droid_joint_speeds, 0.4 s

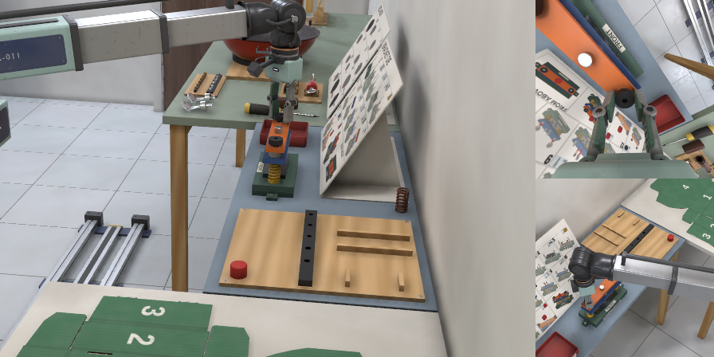R joints -27 94 159 159 0 -95 155, 742 349 931, 0 0 -100, -78 62 0, 31. Torso joints 609. Camera 813 -1337 1487, -5 92 -39, 100 7 4

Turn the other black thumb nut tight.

[0.00, 0.00, 0.001, 0.001, 0.00, -0.01, 0.04, 0.77, 0.000]
